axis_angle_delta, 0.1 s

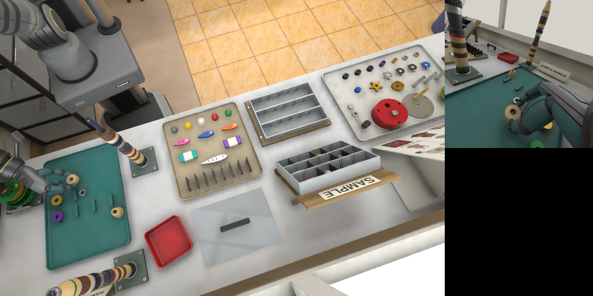R 444 -125 793, -4 50 -87, 100 9 0, 15, tips 13 19 104, 13 56 105, 5 36 62. Base. Camera 792 232 1419, -34 11 -93, 45 89 -6

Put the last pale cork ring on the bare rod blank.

position: 0.4 2.3 5.7; rotation: 0.00 0.00 1.00 2.5; gripper: 0.0; thumb: 0.1 1.1 -0.3; index: 0.1 -0.9 -0.2; middle: 0.0 0.0 -0.3
base: 0.0 0.0 0.0
